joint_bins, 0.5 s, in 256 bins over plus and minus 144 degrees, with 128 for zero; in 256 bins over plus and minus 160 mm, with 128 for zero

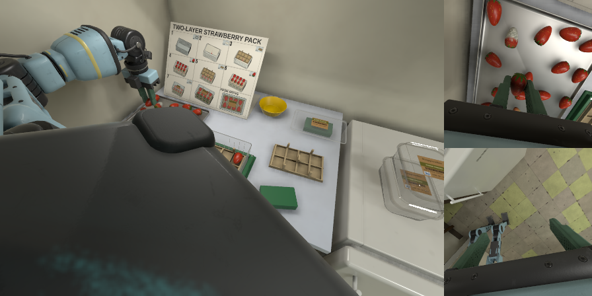R joints 8 109 14 132 105 -79 44, 330 -373 200, 0 0 -100, 0 -100 0, 110. L joints 130 107 -111 87 -96 88 12, 266 707 97, 1 1 -100, 51 -86 0, 26. Torso joints 463. Base. Head 53 50. Camera 124 62 526, 39 52 -76, 80 -60 0

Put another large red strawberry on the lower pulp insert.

128 128 128 128 128 128 128 255 128 127 130 145 129 131 145 56 127 128 128 128 128 128
